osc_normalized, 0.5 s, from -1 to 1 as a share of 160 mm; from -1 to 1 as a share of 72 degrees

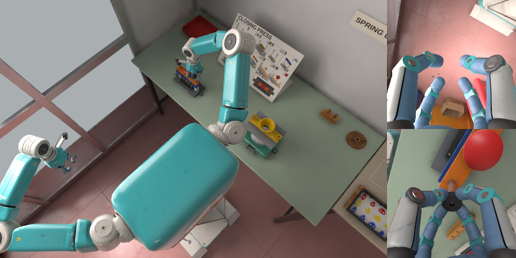R 410 -461 149, -2 -1 -100, -24 -97 2, 18, tips 0 -15 122, 16 0 122, 0 17 122, -16 0 122. L 414 270 275, 0 0 -100, -34 -94 0, 32, tips 0 23 123, 23 0 123, 0 -22 123, -23 0 123. Base. Camera -193 41 1258, 32 -23 -92, -69 -72 -6

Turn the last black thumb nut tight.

[0.000, 0.000, 0.000, 0.000, 0.000, 0.000, 0.60, 0.000, -0.143, 0.072, 0.182, 0.000, 0.102, 0.000, 0.199, 0.114, -0.187, 0.000, 0.111, 0.000, 0.000, 0.000, 0.000, 0.000, 0.000, 0.50, 0.000, 0.000, 0.000, 0.000, 0.000, 0.000, 0.000, 0.000, 0.000, 0.000, 0.000, 0.000, 0.000, 0.000, 0.000]
